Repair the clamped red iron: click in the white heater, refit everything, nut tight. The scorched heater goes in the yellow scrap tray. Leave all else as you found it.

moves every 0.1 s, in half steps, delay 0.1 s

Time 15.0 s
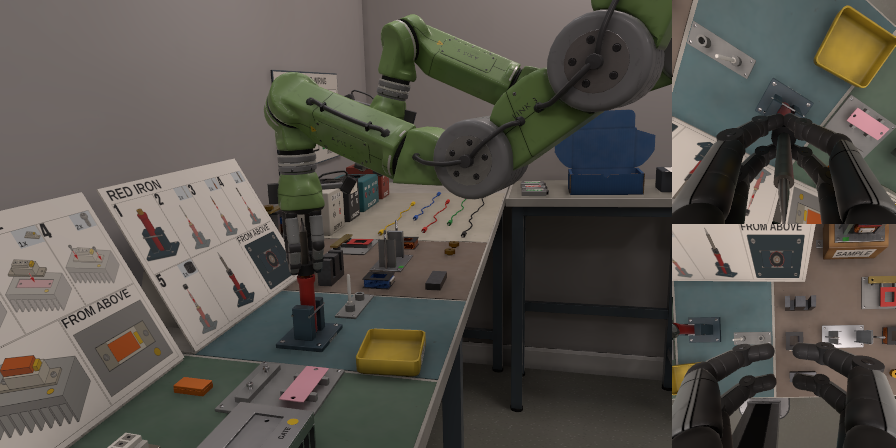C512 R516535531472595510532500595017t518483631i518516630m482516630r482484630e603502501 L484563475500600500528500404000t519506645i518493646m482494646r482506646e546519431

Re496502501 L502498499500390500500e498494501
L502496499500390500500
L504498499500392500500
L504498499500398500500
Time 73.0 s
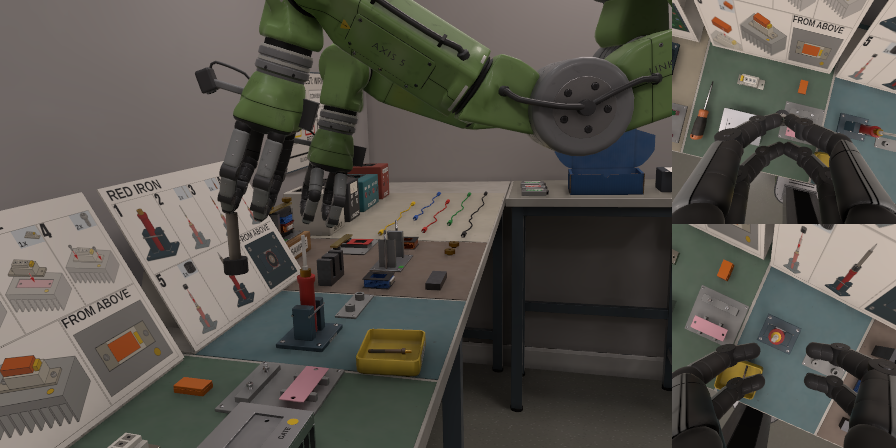C512 R490546480473596497489500599045t519469631i518530631m482530630r482471631e581505491 L474527417466594504513500599001t518507647i518491647m482495645r482505645e563505405

R552482591500522500500 L522498588500522500500
R551482594501522502500 L524498575500520500500
R550482592501524502500 L523498568503518501500
R551482589502524499500 L525498568503520501500
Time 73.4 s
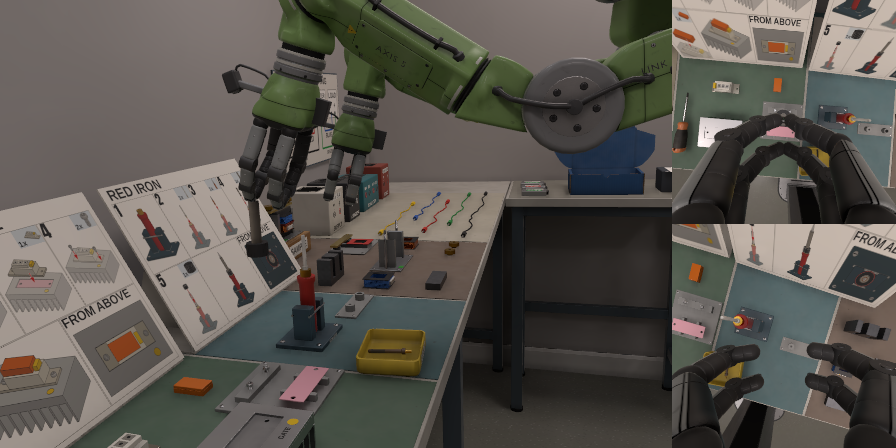C512 R500542499471596501504500600046t518469630i518531631m482530631r482470630e590506496 L478527435467594509528501596001t518507647i518491647m482495645r482505645e563505409

R551484589502524499500 L527498567500520500500
R549484590502522499500 L528498564500518500500
R548484586500522500500e521506515 L531498565502518499500
R545484581500520500500e516508513 L536498568502518499500
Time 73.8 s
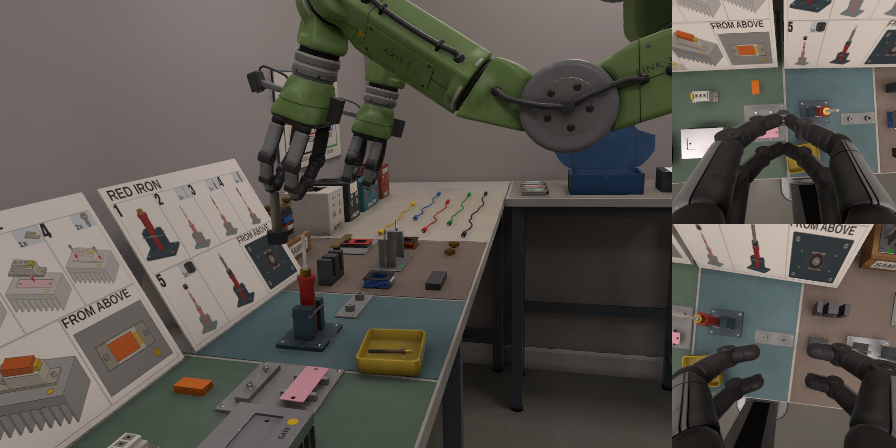C512 R510538517471596506521500598046t518469630i518531631m482530631r482470630e598506499 L483527448468594513541501591001t518507647i518491647m482495645r482505645e565505412

R537488565502516499500e513504510 L543498573500522500500
R525490546502512499500e507500506 L545498575500522500500
R513494523502508499500 L541500563502520499500
L531500544502514499500
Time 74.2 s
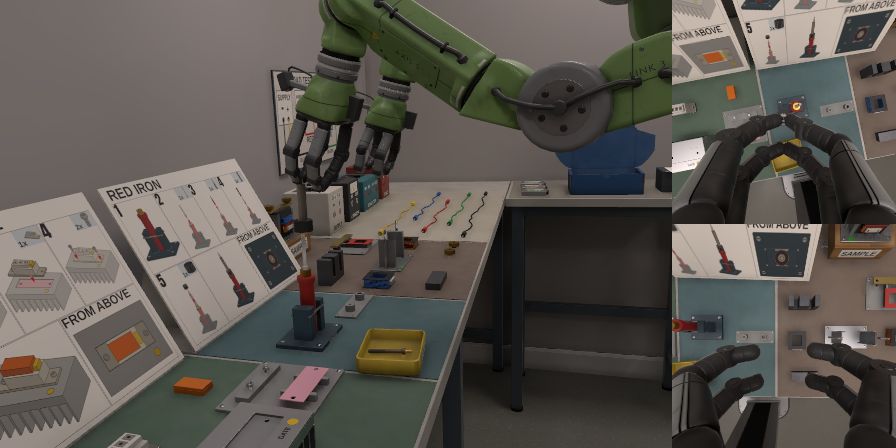C512 R516536530472595509531500595046t518469630i518531631m482530631r482470630e601507502 L491527464471594518554501584001t518507647i518491647m482495645r482505645e566505415

R502500499 L517498521
hold
hold
hold
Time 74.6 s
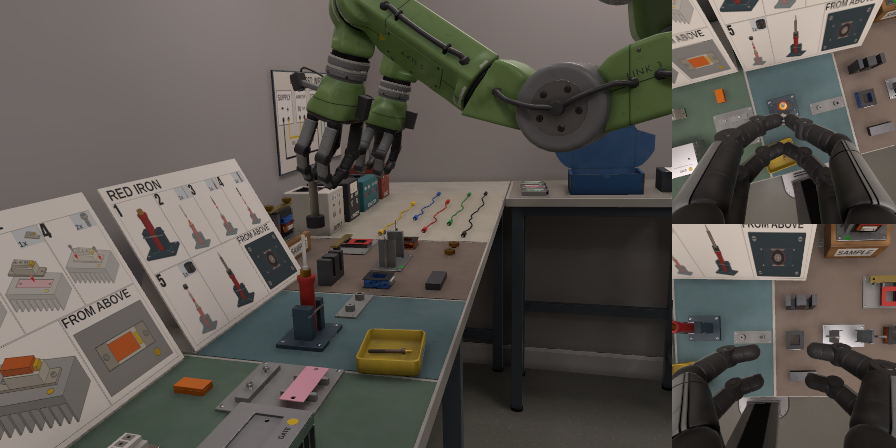C512 R516536530472596510532500595046t518469630i518531631m482530631r482470630e601507502 L494527468472594519557500582001t518507647i518491647m482495645r482505645e567505417

hold
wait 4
R501498497 L500500496
hold
hold
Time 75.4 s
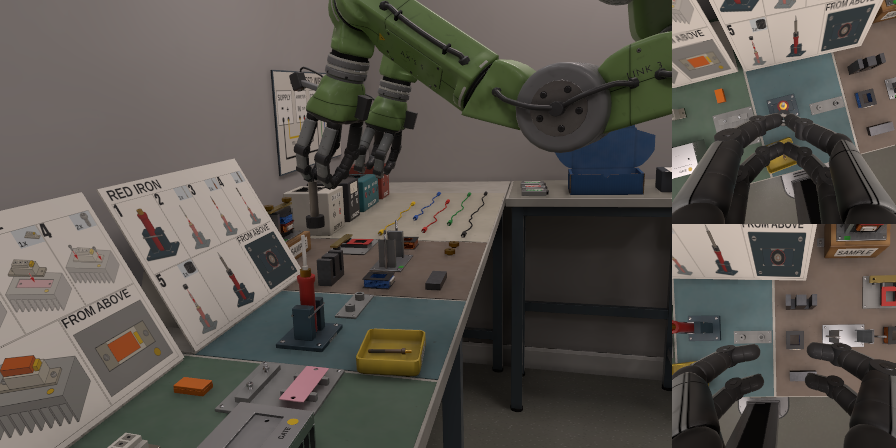C512 R516536530472596510532500595046t518469630i518531631m482530631r482470630e601507502 L494527468472594520557500582001t518507647i518491647m482495645r482505645e567505417

L502498499
hold
L500498500
L490500508
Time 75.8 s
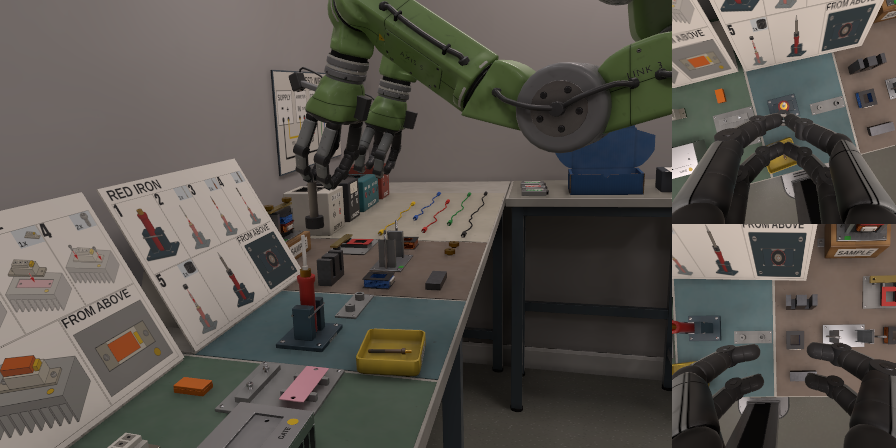C512 R516536530472596510532500595046t518469630i518531631m482530631r482470630e601507502 L494527468472594520557500582001t518507647i518491647m482495645r482505645e567505417

L479502517
R501500497 L476510520
L481522516
L490534508501502502500
